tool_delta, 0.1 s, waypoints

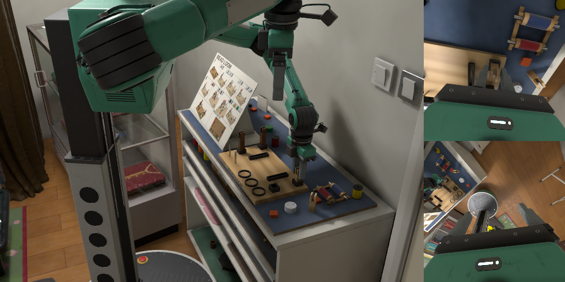R 132 353 875, 0 100 0, -14 0 -99, 110. L 274 832 1255, 1 100 0, 36 0 -93, 28. Base. Camera 911, -1 49 87, 100 2 0

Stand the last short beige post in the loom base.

R500499500500500500500 L500500466500500500500 B500500500
